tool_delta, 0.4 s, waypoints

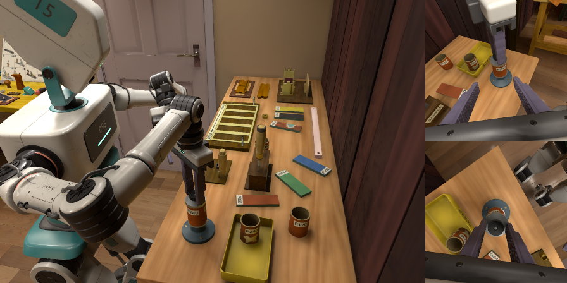R -71 560 625, 0 100 0, -59 0 81, 42. L -105 520 750, 28 67 -69, -93 0 -37, 76. Base. Camera 705, -2 53 85, 100 4 0

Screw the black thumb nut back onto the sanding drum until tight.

R500500500500500505487 B500500500
